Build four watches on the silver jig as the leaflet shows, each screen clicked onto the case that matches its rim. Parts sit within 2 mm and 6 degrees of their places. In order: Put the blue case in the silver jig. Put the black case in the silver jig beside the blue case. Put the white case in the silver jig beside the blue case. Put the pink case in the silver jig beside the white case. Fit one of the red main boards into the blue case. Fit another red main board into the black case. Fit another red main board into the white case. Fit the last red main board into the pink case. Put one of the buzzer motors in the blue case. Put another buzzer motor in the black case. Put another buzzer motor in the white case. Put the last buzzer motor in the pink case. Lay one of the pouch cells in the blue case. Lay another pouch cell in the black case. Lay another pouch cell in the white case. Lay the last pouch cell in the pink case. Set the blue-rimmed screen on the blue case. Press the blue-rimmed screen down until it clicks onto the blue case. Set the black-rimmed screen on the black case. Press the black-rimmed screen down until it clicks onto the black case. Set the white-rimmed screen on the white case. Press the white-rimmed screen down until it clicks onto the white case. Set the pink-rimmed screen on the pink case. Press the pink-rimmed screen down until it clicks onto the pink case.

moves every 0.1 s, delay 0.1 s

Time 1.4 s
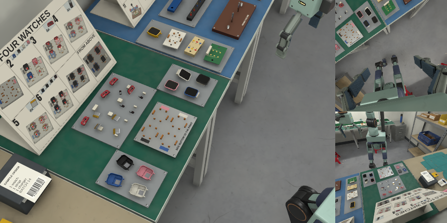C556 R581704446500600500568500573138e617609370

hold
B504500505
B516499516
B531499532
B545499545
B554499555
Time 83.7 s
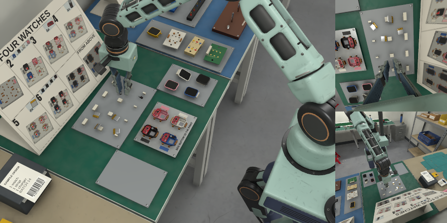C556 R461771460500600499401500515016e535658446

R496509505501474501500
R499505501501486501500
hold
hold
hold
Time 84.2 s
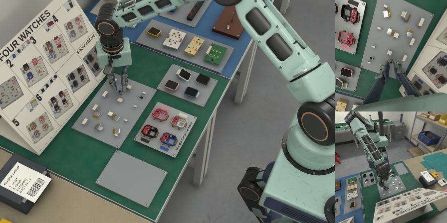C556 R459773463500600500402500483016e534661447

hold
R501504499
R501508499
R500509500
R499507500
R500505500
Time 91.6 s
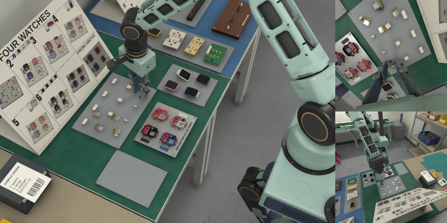C556 R476773459500600499425501566025e541646442

hold
hold
R500504500
R500508500
R500510500
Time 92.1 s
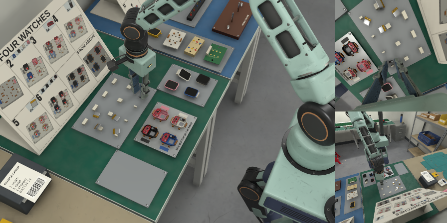C556 R476775459500600499425500567025e540647442

R500508499
R500505499
hold
hold
hold
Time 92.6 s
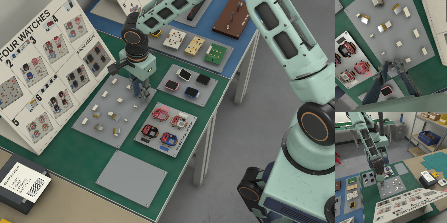C556 R476778458500600499425500567025e539648442

R500500500501500500487
hold
R500500500500500500500
hold
hold
hold
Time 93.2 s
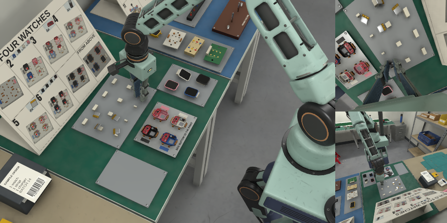C556 R476777458500600500425500567015e539648442

R500493500500500500496
R501486499500499500500
R510481491500495500500
R519481482500491500500
R528487475500488500500
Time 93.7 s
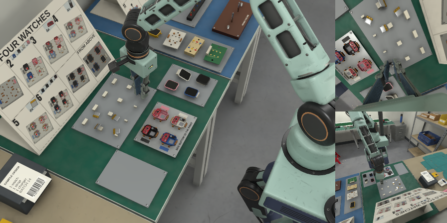C556 R479771456499600500422500563015e544641439

R532496472499488499500
R530502473499489499500e515485494
R525505478500490499500e511490496
R516508486500494500500
R507509493499497500500
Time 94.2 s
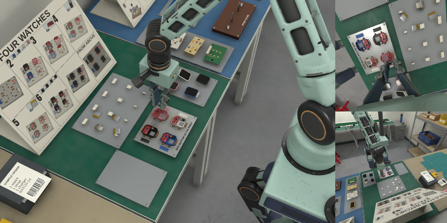C556 R494770443499600500411499546015e551633435

R502506498
hold
hold
hold
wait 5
R500502500
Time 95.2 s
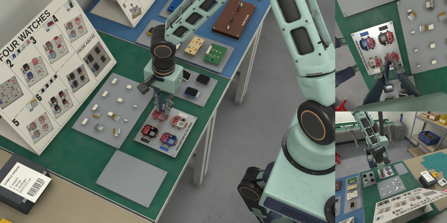C556 R495772442499600499410500545015e550634436

R500503500
R499504500
R500503500
R500502500
hold
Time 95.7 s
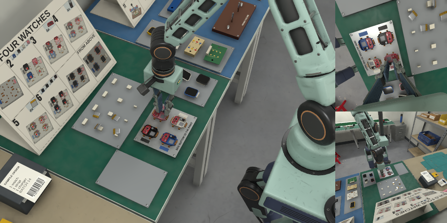C556 R495774442499600499410500545015e550635436

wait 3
R500500500501500500510
R500500500501500500506
R500500500500500500500
R500500500
hold
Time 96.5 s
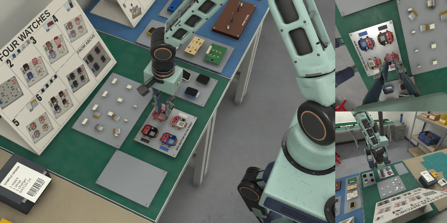C556 R495774442499600500411500545021e549635436

hold
hold
hold
R500493500500500500507
R496487499500503500500
R482488496500517500500
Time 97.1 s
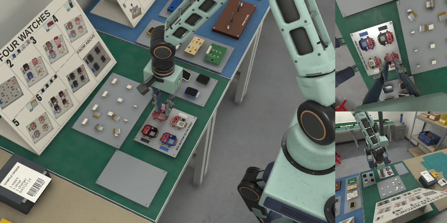C556 R494772442499600500411500545024e550634436

R466492492500531500500
R455496489500538500500
R451498488500540500500
R450499488500540500500
R451500489500539500500
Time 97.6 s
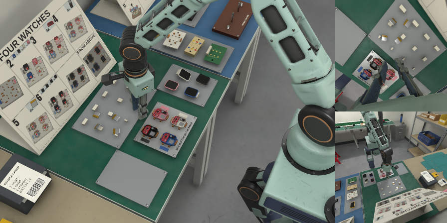C556 R471769436500600500460500592028e535638427

R451500488500539501500
R452501488500540501500
R458501490500539501500
R466502492500537501500
R478505495501531501500
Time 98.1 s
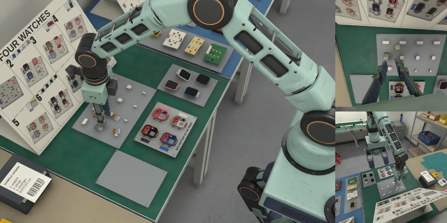C556 R447769430500600500532500595028e519649416

R489507498501522500500
R496505500500512501500
R499502500
hold
R500499500500499500500
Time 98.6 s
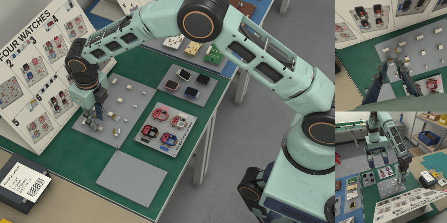C556 R444771430499600500551500586028e516652414

hold
hold
hold
R500507500
R500513500
R500513500
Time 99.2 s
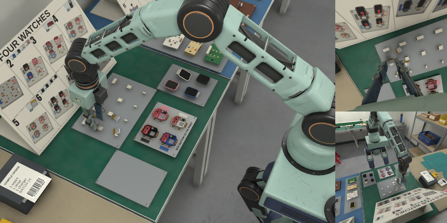C556 R444773430500600500551500586028e515653414

R500510500
R500508500
R500505500
R500502500
hold
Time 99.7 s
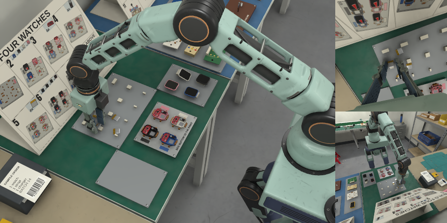C556 R444778430499600500551500586028e514655415

hold
hold
R500500500500501500487
hold
hold
hold
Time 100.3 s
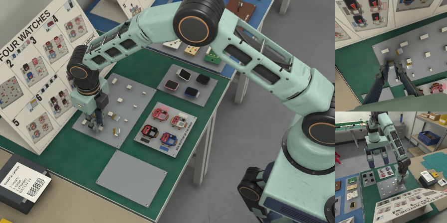C556 R444778430499600500551500586019e514655415

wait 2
R493499500
R486499500
R485500500
R488501500
hold
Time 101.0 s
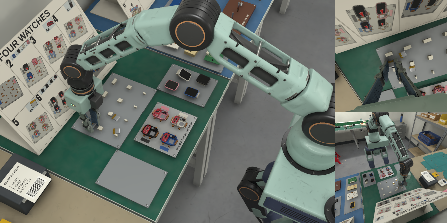C556 R439778430500600500551500586019e511660414

R498500500
hold
hold
R500500500500500500510
hold
hold
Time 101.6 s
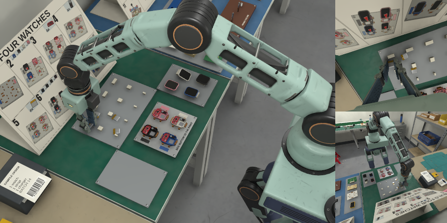C556 R438778430499600500551500586022e511660414

hold
hold
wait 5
R501500500500499500500
hold
R501500500500499500500
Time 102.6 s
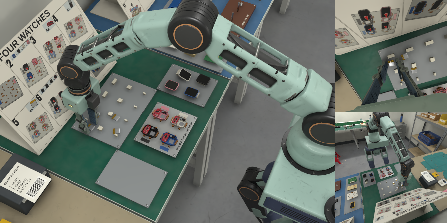C556 R439778430499600500551500586029e511660414

hold
hold
hold
R499500500500500500486
hold
hold
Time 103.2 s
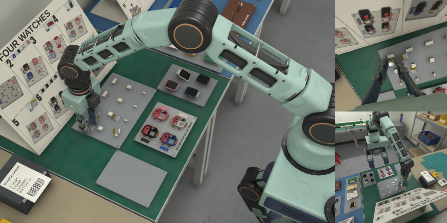C556 R438778430499600500550500587024e511660414

hold
hold
hold
R501493500
R503486499
R516481496
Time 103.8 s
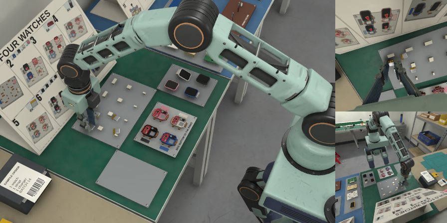C556 R439775430499600500550500587019e512658414

R531482493500499499500
R542486491
R548493489500498499500
R551498489e527469500
R552500489499499499500e526472500
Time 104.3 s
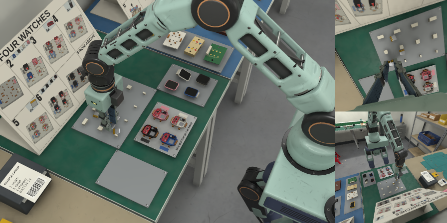C556 R461769425499600501548499588019e525639412

R551501488499498499500e524475497
R551501488
R551500489500499499500
R551501489500499499500
R544503490499498499500
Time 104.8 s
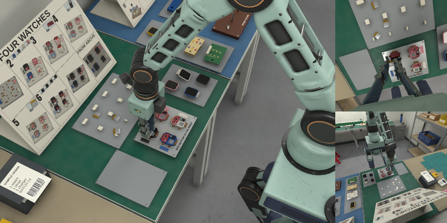C556 R489769419499600501546500589019e539626409

R536505492
R523508495
R511509498
R504507499
hold
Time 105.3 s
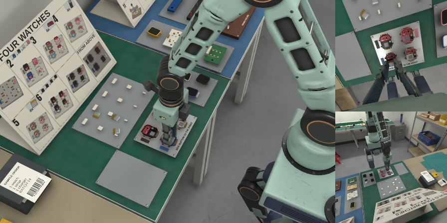C556 R500773416500600500545500589019e541625409

hold
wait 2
R499501501
R499502501
R500503500
hold
